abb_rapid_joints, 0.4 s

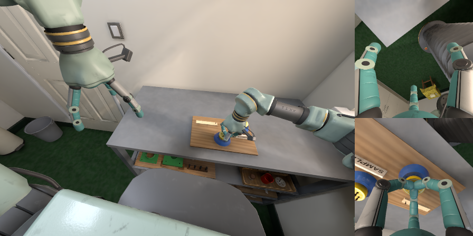R joints 82 37 -90 105 -130 102 119, 483 -154 919, 2 3 -100, -14 99 3, 0, tips 0 -7 133, 7 4 133, -7 4 132. L joints -17 131 49 130 -75 99 -60, 294 245 1206, 0 0 -100, 0 -100 0, 142, tips 0 82 147, 71 -41 147, -71 -41 147. Torso joints 394. Base. Camera 102 18 1428, 66 15 -74, 22 -98 0
T_ROB_R: MoveAbsJ [82.0,36.7,-90.1,105.5,-129.8,102.2,119.4], vmax, fine, tool0;
T_ROB_R: g_MoveTo 0.0;
T_ROB_R: Set_thumb [0.0,-6.7,132.8];
T_ROB_R: Set_index [7.0,4.1,132.6];
T_ROB_R: Set_middle [-6.6,3.8,132.2];
T_ROB_L: MoveAbsJ [-17.3,131.0,49.3,129.7,-75.0,99.1,-59.6], vmax, fine, tool0;
T_ROB_L: g_MoveTo 142.1;
T_ROB_L: Set_thumb [0.0,82.0,146.6];
T_ROB_L: Set_index [71.1,-41.0,146.5];
T_ROB_L: Set_middle [-71.1,-41.0,146.5];
Set_torso [394.2];
Set_base [0.0,0.0,0.0];

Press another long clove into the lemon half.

T_ROB_R: MoveAbsJ [83.3,36.7,-89.8,105.8,-129.0,103.4,119.1], vmax, fine, tool0;
T_ROB_R: g_MoveTo 7.5;
T_ROB_R: Set_thumb [0.0,-12.1,132.9];
T_ROB_R: Set_index [11.1,6.8,132.6];
T_ROB_R: Set_middle [-10.7,6.4,132.2];
Set_base [0.1,0.1,0.0];
